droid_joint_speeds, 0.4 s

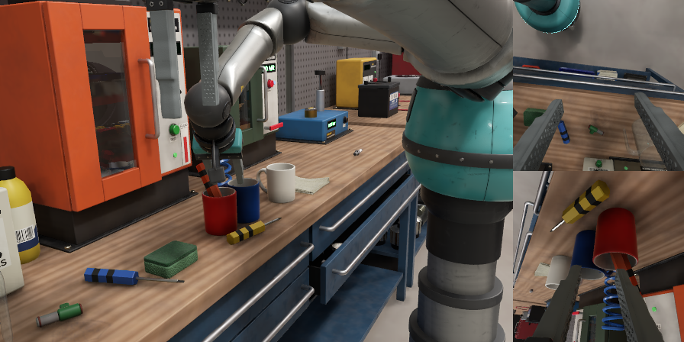R joints 101 3 -120 90 -94 102 -22, 416 -93 133, 18 -68 -71, 96 26 0, 38. L joints 127 71 -94 118 116 -111 51, 295 267 327, 0 0 -100, 0 100 0, 80. Torso joints 240. Camera 66 716 384, 32 -91 -26, -94 -33 -4

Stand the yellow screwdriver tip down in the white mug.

[-0.13, 0.07, 0.16, -0.37, 0.27, -0.02, 0.24, 0.53, 0.00, 0.00, 0.00, 0.00, 0.00, 0.00, 0.00, 0.00, 0.000]
